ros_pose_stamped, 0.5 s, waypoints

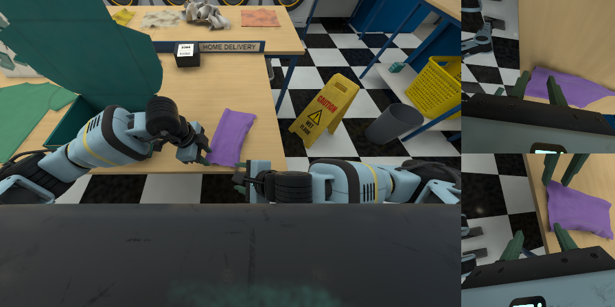R 357 -26 26, 45 47 -76, 87 -3 49, 62. L 423 78 35, 5 -34 -94, 100 -6 7, 38. Base. Head 0 60. Camera 176 0 486, 50 0 -87, 0 -100 0
right_pose: {position: {x: 0.3569, y: -0.0264, z: 0.0255}, orientation: {x: 0.627, y: 0.698, z: 0.346, w: 0.008}}
right_gripper: {position: 0.0616}
left_pose: {position: {x: 0.4232, y: 0.0779, z: 0.0349}, orientation: {x: 0.721, y: 0.671, z: -0.100, w: 0.143}}
left_gripper: {position: 0.0381}
base: {forward: 0.0000, left: 0.0000, turn_left: 0.000}
head: {pan: -0.001, tilt: 1.049}

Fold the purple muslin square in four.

right_pose: {position: {x: 0.3586, y: -0.0275, z: 0.0251}, orientation: {x: 0.627, y: 0.698, z: 0.346, w: 0.009}}
left_pose: {position: {x: 0.4243, y: 0.0781, z: 0.0163}, orientation: {x: 0.720, y: 0.672, z: -0.105, w: 0.139}}
base: {forward: 0.0003, left: -0.0001, turn_left: 0.000}
